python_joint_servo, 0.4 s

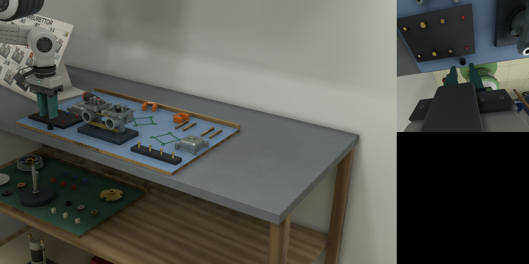R joints -100 77 116 127 -64 -78 -33, 549 158 67, 0 -1 -100, 1 -100 1, 30. Torso joints 534. Base. Camera -581 -1080 705, 78 48 -39, 53 -85 2
arm.servo_j([-1.751, 1.342, 2.029, 2.221, -1.110, -1.364, -0.581])
arm.gripper.move(0.030)
torso.move(0.534)
base.move(0.000, 0.000, 0.000)

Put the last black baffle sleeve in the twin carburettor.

arm.servo_j([-1.750, 1.318, 2.062, 2.191, -1.073, -1.344, -0.568])
